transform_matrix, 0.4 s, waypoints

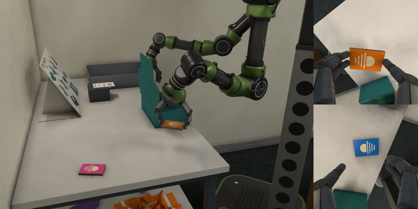R 667 26 875, -1 -2 -100, -42 -91 2, 95, tips 0 -57 145, 12 55 147, -12 55 147. L 286 508 907, -3 0 -100, 98 19 -3, 75, tips 0 48 145, 12 -44 147, -12 -44 147. Base. Camera -126 1392 1375, 45 -81 -38, -88 -48 0
right matrix: 0.906 -0.423 -0.006 0.667 -0.423 -0.906 -0.015 0.026 0.001 0.016 -1.000 0.875; gripper: 0.095; thumb: 0.000 -0.057 0.145; index: 0.012 0.055 0.147; middle: -0.012 0.055 0.147
left matrix: -0.188 0.982 -0.030 0.286 0.982 0.188 -0.003 0.508 0.003 -0.030 -1.000 0.907; gripper: 0.075; thumb: 0.000 0.048 0.145; index: 0.012 -0.044 0.147; middle: -0.012 -0.044 0.147
base: 0.000 0.000 0.000

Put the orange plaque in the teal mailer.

right matrix: 0.903 -0.425 0.052 0.683 -0.421 -0.904 -0.075 0.013 0.079 0.046 -0.996 0.846; gripper: 0.096; index: 0.012 0.056 0.147
left matrix: 0.132 0.991 -0.031 0.290 0.991 -0.132 0.007 0.431 0.002 -0.032 -0.999 0.911; gripper: 0.060; thumb: 0.000 0.035 0.145; index: 0.012 -0.034 0.146; middle: -0.012 -0.034 0.146
